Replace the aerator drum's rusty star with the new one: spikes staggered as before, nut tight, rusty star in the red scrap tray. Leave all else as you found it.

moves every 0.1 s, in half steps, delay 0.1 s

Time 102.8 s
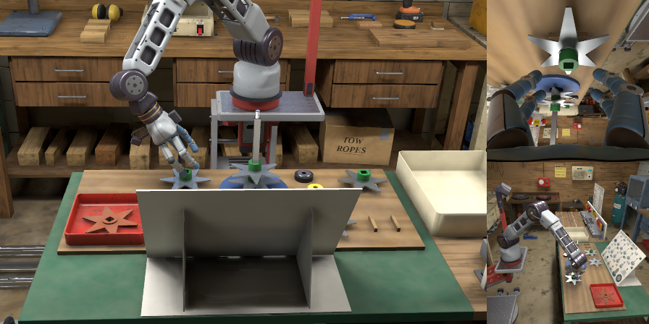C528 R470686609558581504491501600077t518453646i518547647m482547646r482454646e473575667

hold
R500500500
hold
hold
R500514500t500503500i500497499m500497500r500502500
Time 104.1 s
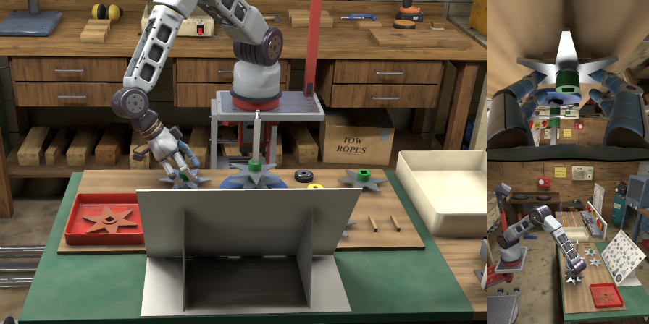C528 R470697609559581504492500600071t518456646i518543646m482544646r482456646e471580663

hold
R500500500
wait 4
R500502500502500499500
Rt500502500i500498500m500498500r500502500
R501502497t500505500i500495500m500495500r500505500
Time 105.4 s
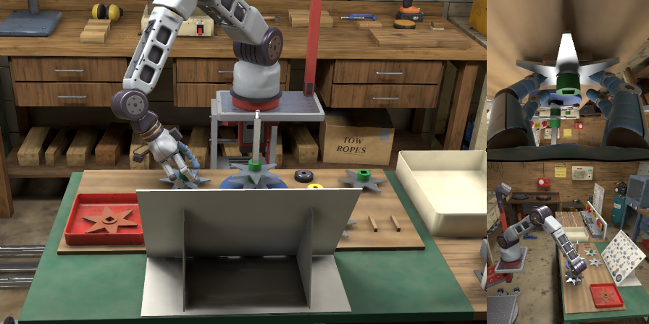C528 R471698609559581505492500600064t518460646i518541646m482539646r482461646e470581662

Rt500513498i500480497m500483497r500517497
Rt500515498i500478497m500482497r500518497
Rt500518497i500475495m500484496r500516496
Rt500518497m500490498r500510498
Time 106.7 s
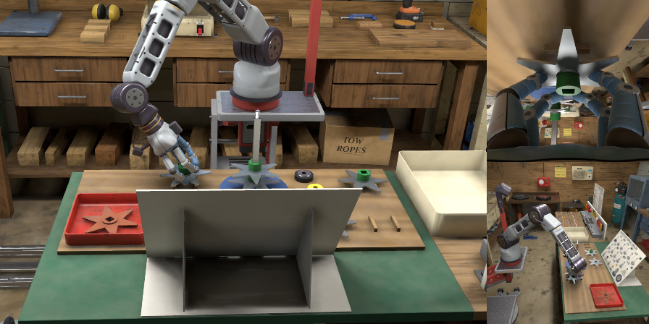C528 R470692609559581505492500600059t518463646i518538646m482515642r482485642e471579664

R508422497
R517410496
R533400492
R547398490
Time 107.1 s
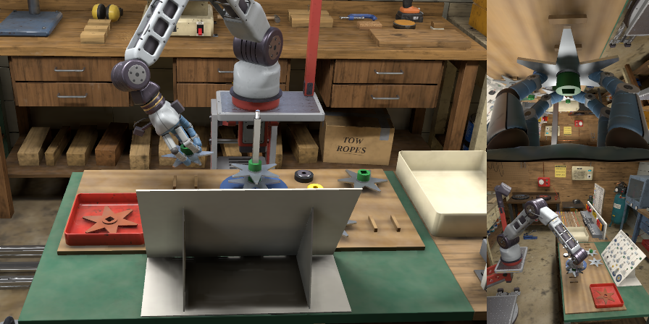C528 R473676608559581505492500600059t518463646i518538646m482515642r482485642e476571669

R555396489
R555396489
R555396489
R557398488
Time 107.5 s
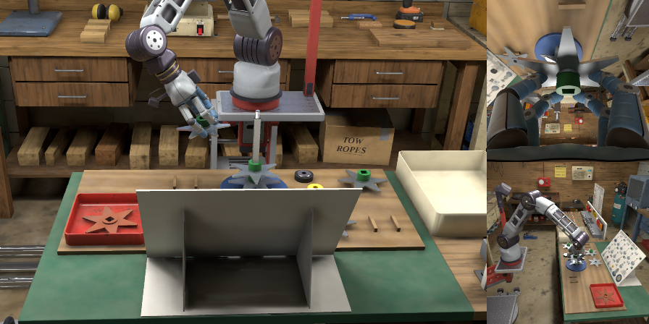C528 R484655606558581505492500600059t518463646i518538646m482515642r482485642e485561676

R564408488
R573424487
R588454484
R596482482
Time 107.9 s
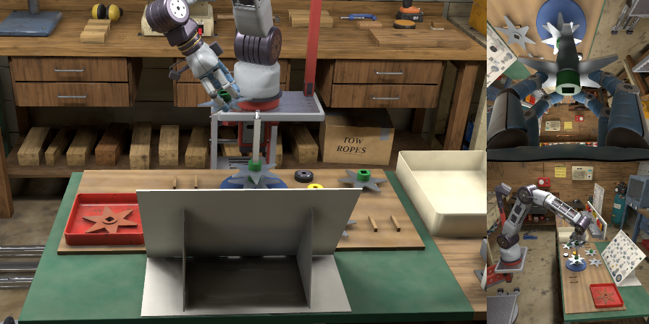C528 R498637604558581505492500600059t518463646i518538646m482515642r482485642e494555682

R587500483
R564506488
R539510493
R519510497
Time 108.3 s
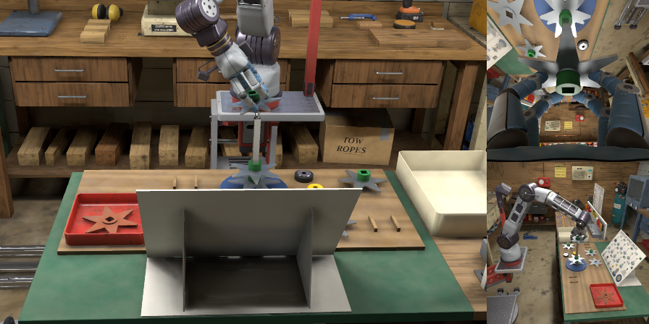C528 R514637601558581505492499600059t518463646i518538646m482515642r482485642e501553683

R508504497
hold
R500500500
R500500500
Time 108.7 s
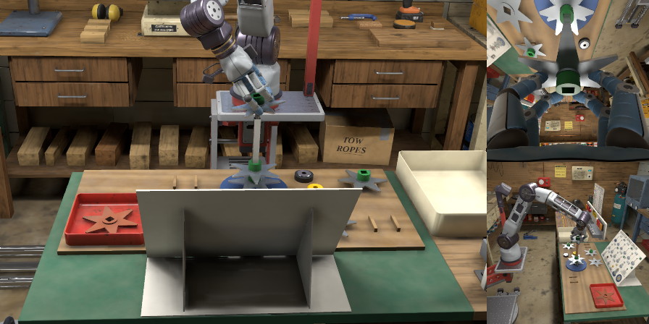C528 R516639600559581505492499600059t518463646i518538646m482515642r482485642e502553682

hold
hold
R498508501500502500500
R497520499
R499528498
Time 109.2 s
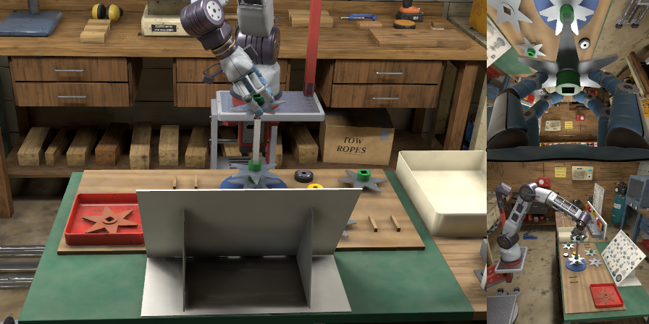C528 R516639600559581505492500600059t518463646i518538646m482515642r482485642e502553682

R500530500
R499532503
R498532501
R500532500
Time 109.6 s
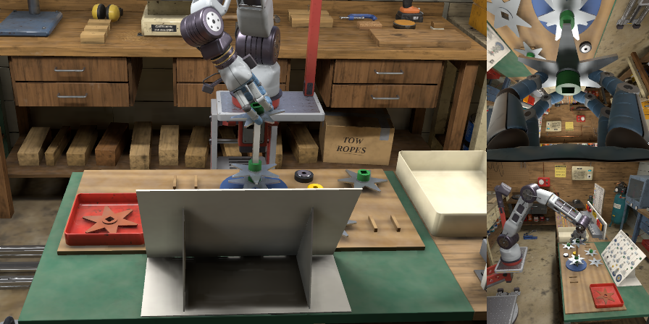C528 R516647600559581505493499600059t518463646i518538646m482515642r482485642e501555679

R500536500
R498552501
R498570501
R498582501
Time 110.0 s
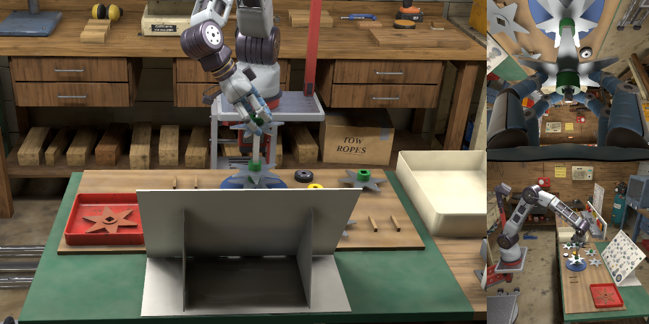C528 R516654600559581505493500600059t518463646i518538646m482515642r482485642e501557677

R498582501
R498572501499502503500
R498558501
R498538501
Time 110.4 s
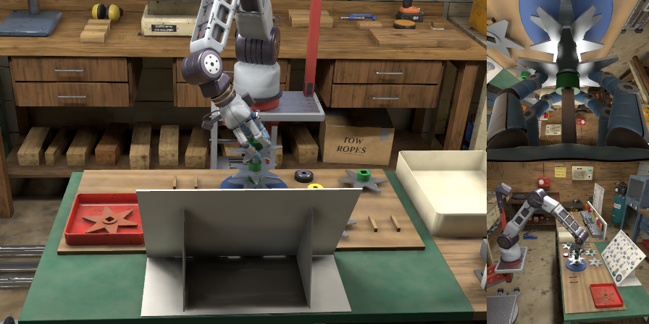C528 R516670600559581505493499600059t518463646i518538646m482515642r482485642e499562670

R498522501500500500500
R498506501
R498504501t500512498i500481497
Rt500504499i500494499
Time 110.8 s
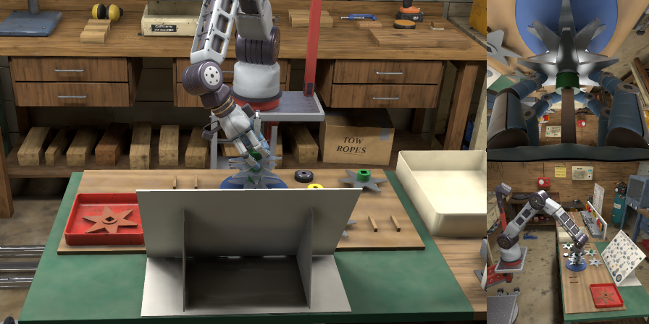C528 R516676600559581504493500600059t518463646i518538646m482515642r482485642e498564667

R500500500t500499500i500501500
Rm500501500r500499500
Ri500501500m500502500r500498500
Rt500499500
Rt500498500i500502500m500504500r500496500
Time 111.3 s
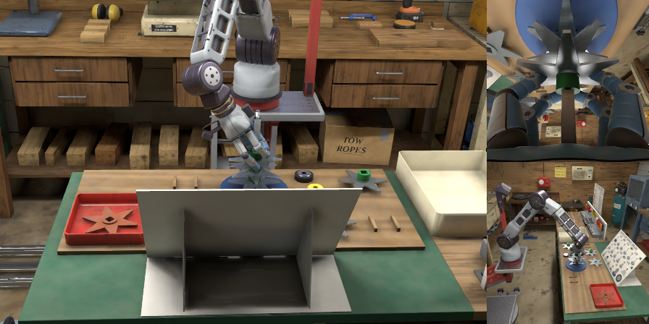C528 R516676600559581504493500600064t518461646i518541646m482516642r482484642e498564667

Rt500493500i500506500m500511502r500489502
Rt500491500i500509500m500519504r500481504
Rt500494500i500506500m500521504r500479504
Rt500499500i500502500m500516502r500484502
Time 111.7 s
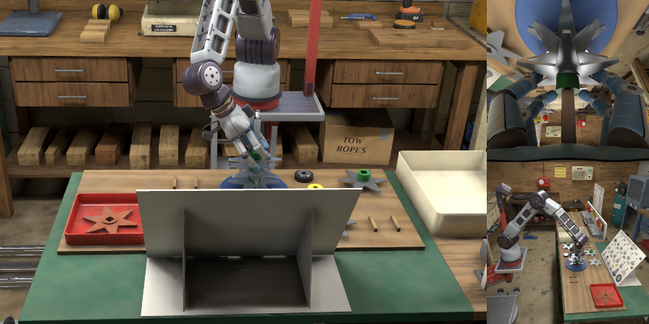C528 R516676600559581504493500600078t518453646i518547647m482530645r482470645e498564667

Rt500503500i500498500
Ri500497500m500505500r500496500
Rt500503500i500497500r500498500
Rt500503500i500497500
Ri500497500
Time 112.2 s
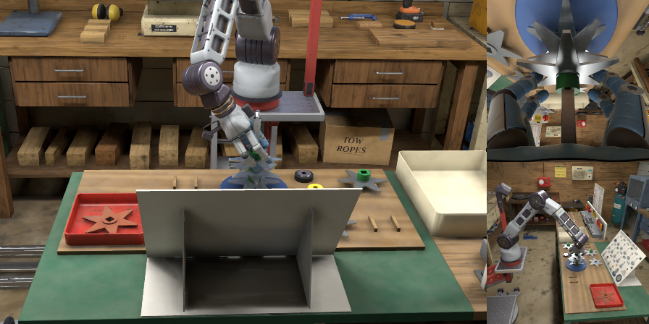C528 R516676600559581504493500600073t518456646i518545646m482543646r482458646e498564667

hold
R500498500t500498500i500501500m500502500r500497500
R500480500t500496500i500503500m500504500r500495500
R502456499
R510424501
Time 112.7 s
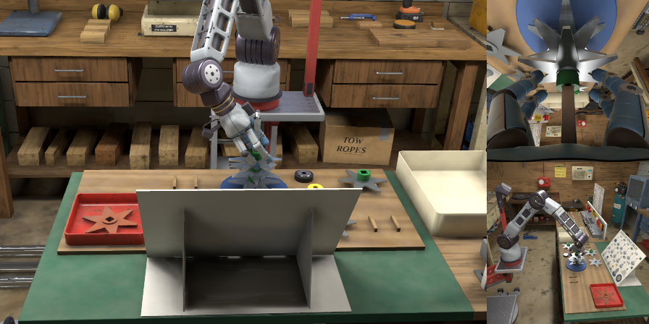C528 R516674600559581504493500600074t518454647i518545647m482545646r482455646e499564668

R524406503
R550406510i500501500
R574420513
R593438517
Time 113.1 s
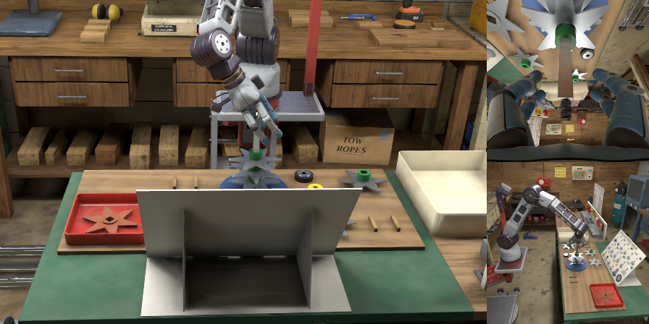C528 R523656602558581504493500600077t518453646i518546647m482546646r482453646e503557677

R603456518
R610480520
R610500520
R603530520
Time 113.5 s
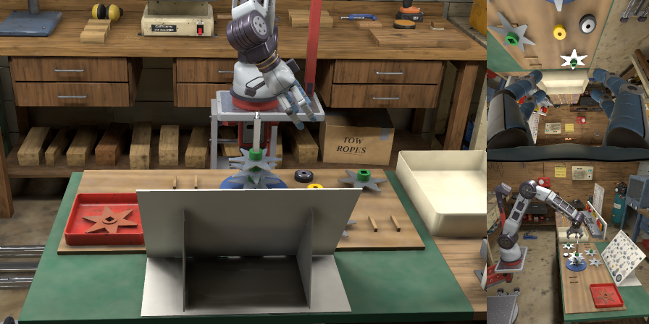C528 R545648606558581504493500600077t518453646i518547647m482546646r482453646e512551684

R593556517
R587574514
R583578517
R580580516
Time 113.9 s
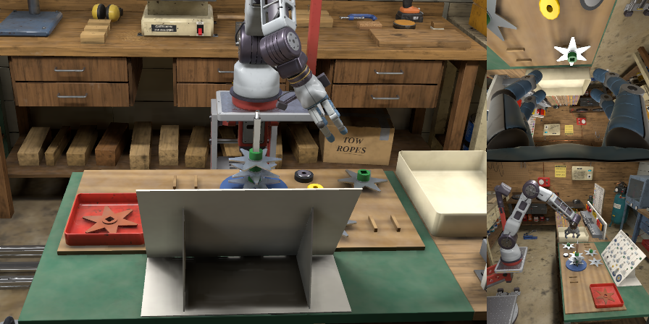C528 R564660609558581504493500600077t518453646i518547647m482546646r482453646e520552682

R580580516
R582580515
R578576515
R564564513
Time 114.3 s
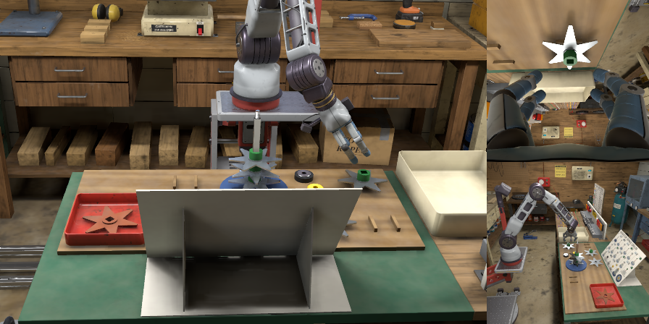C528 R581677612559581504493500600077t518453646i518547647m482546646r482453646e529558675

R547546509
R528528506
R514514503
R506506501
